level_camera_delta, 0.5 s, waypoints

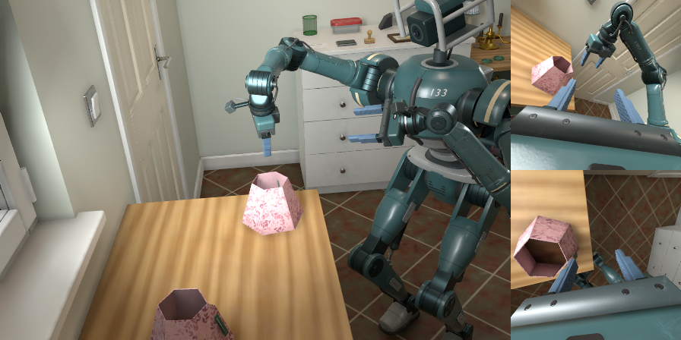R -29 649 1324, -1 96 28, -16 -28 95, 70. L 210 558 1200, -86 22 47, 29 -54 79, 70. Base. Camera 1667, -4 49 87, 100 8 0

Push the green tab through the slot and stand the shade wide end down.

done
